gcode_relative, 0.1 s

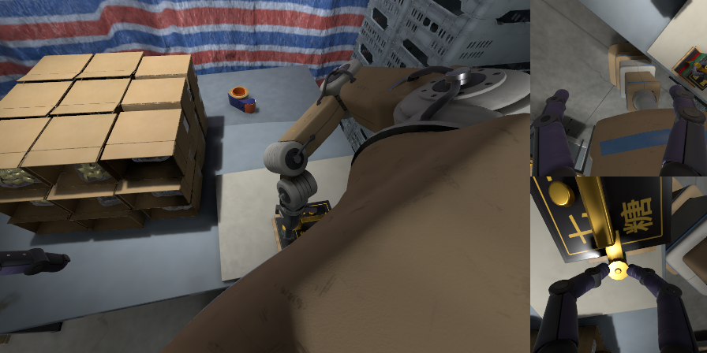R 171 -277 143, 1 0 -100, -61 79 -1, 19, tips 0 -19 145, 0 17 146. L 254 128 548, 0 0 -100, 0 -100 0, 126, tips 0 75 146, 0 -74 147. Base. Head -48 56. Camera 62 -54 774, 37 -42 -83, -74 -67 0

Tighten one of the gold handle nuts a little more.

T1 G91 G1 X0.4 Y0.3 Z0.1 A0.0 B0.0 C-1.0 S4.5
